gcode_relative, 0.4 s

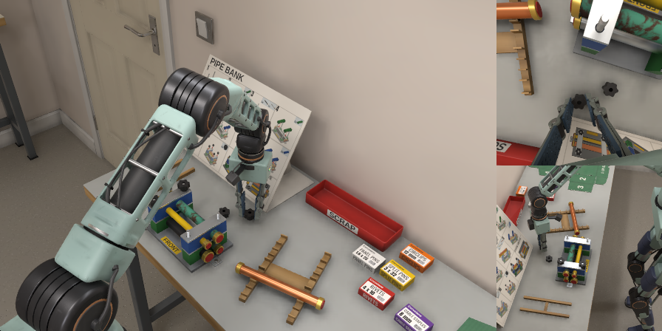R 600 144 38, -1 0 -100, -42 91 1, 29. Base. Camera -139 -493 974, 59 51 -63, 66 -75 0

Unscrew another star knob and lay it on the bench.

G91 G1 X-0.3 Y-0.5 Z-6.8 A0.0 B0.2 C-2.0 S0.0
